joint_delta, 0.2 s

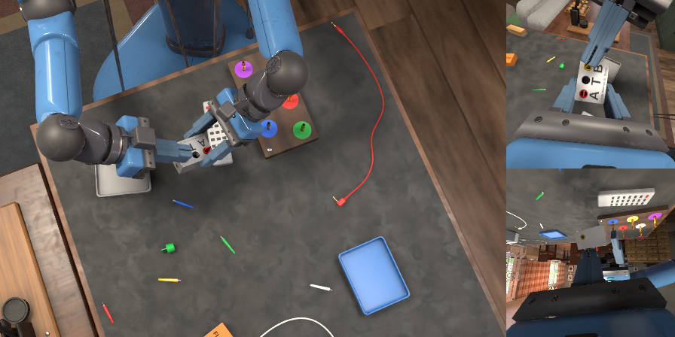R joints -22 11 107 52 -98 -73, 411 125 186, -15 77 -62, -93 -31 -17, 2. L joints 17 -23 132 49 -84 114, 386 151 144, 53 -63 -57, -80 -60 -7, 50. Torso joints 686. Base. Camera 668 289 1293, -22 -3 -98, -14 99 0

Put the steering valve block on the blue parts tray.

R500501499502497498513 L499502499500496498490 B500500500
